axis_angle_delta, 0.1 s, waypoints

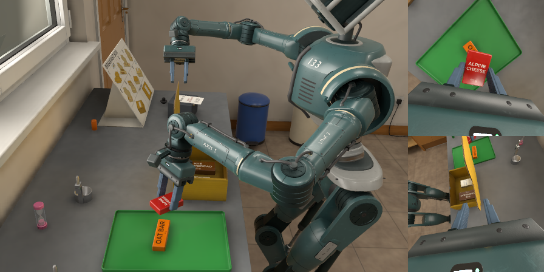R 508 -198 280, -2 69 -72, 100 1 -2, 34. L 512 289 125, 17 12 -98, 62 -79 1, 50. Base. Camera 448 1138 761, -2 -89 -46, -100 1 4

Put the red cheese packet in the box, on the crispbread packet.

right position: -0.1 -0.1 -0.1; rotation: -0.27 -0.54 -0.80 0.4
left position: -3.6 -0.9 -0.1; rotation: 0.00 0.14 -0.99 5.3; gripper: 4.7
base: 0.0 0.1 0.0
